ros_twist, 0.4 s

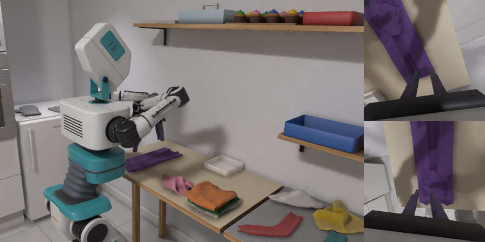R 336 103 878, 0 21 -98, -25 -95 -21, 35. L 568 130 874, 10 -14 -99, 29 95 -10, 35. Base. Camera -647 -1195 1514, 70 66 -28, 69 -72 4

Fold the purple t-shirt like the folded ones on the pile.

right_twist: {linear: {x: -0.033, y: -0.094, z: -0.004}, angular: {x: 0.00, y: -0.17, z: 0.57}}
right_gripper: {position: 0.038}
left_twist: {linear: {x: -0.068, y: 0.060, z: 0.008}, angular: {x: 0.04, y: -0.04, z: -0.51}}
left_gripper: {position: 0.038}
cmd_vel: {linear: {x: 0.000, y: 0.000}, angular: {z: 0.000}}
